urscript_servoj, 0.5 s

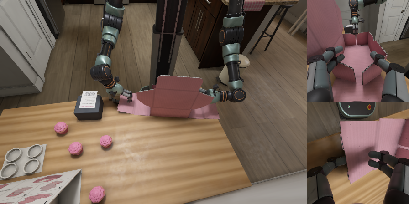R joints -1 16 82 38 -82 -93, 402 -262 795, 1 37 -93, 4 93 37, 44, tips 0 -31 129, 12 30 131, -12 30 131. L joints 14 10 45 86 -95 -39, 411 105 875, -7 -98 -17, -99 9 -11, 64, tips 0 39 145, 12 -43 147, -12 -41 147. Torso joints 851. Base. Camera 913 -143 1506, -59 6 -81, 1 100 6
servoj([-0.0209, 0.2819, 1.4258, 0.6667, -1.4265, -1.6318]) # right
rq_move(166) # right
set_thumb([0.000, -0.031, 0.129]) # right
set_index([0.012, 0.030, 0.131]) # right
set_middle([-0.012, 0.030, 0.131]) # right
servoj([0.2433, 0.1733, 0.7823, 1.5094, -1.6659, -0.6780]) # left
rq_move(126) # left
set_thumb([0.000, 0.039, 0.145]) # left
set_index([0.012, -0.043, 0.147]) # left
set_middle([-0.012, -0.041, 0.147]) # left
set_torso([0.851])
set_base([0.000, 0.000, 0.0000])

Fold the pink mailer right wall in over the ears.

servoj([-0.0252, 0.2763, 1.4588, 0.7316, -1.4527, -1.6201]) # right
rq_move(167) # right
set_middle([-0.012, 0.031, 0.131]) # right
servoj([0.2537, 0.1705, 0.7366, 1.5008, -1.6613, -0.6968]) # left
rq_move(113) # left
set_thumb([0.000, 0.044, 0.146]) # left
set_index([0.012, -0.044, 0.147]) # left
set_middle([-0.012, -0.044, 0.147]) # left
set_torso([0.850])
set_base([0.000, 0.000, 0.0003])
